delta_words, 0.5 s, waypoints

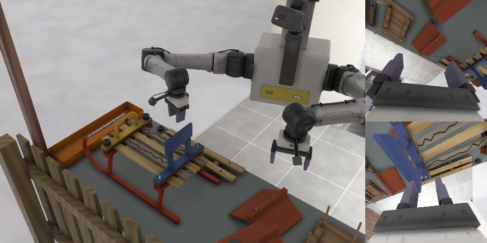R -41 913 1208, -2 100 -2, -57 0 82, 40. L 329 862 889, 0 100 0, -95 0 32, 94. Base. Camera 1298, -1 62 79, 100 2 0

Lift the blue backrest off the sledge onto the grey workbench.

R right 27 up 5 near 75 tipaway 1 ccw 15 tipright 1 L right 0 B500500500
